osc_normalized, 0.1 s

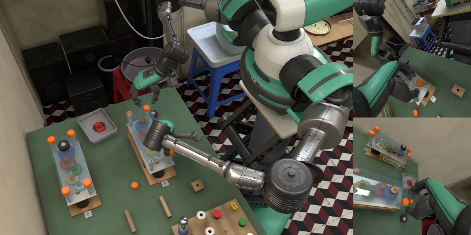R 426 -169 171, 1 -1 -100, 94 -33 1, 32, tips 15 24 124, 24 71 125, 6 71 125, -10 40 63, -21 38 57. L 434 38 174, -1 1 -100, 44 90 0, 34, tips 15 -23 124, 24 -71 125, 6 -72 125, -10 -41 64, -21 -39 57. Base. Camera 664 627 1085, -26 -58 -77, -91 41 0

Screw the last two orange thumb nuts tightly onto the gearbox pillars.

[0.018, -0.046, -0.025, 0.003, 0.011, 0.103, 0.32, 0.000, 0.000, 0.000, 0.000, 0.000, 0.000, 0.000, 0.000, 0.000, 0.001, -0.002, 0.007, -0.002, 0.001, 0.011, 0.078, 0.005, -0.013, 0.013, -0.004, 0.116, 0.29, 0.000, 0.000, 0.000, 0.000, 0.000, 0.000, 0.000, 0.000, 0.000, 0.000, -0.003, 0.007, 0.001, 0.006, 0.002, 0.000, 0.000, 0.000]
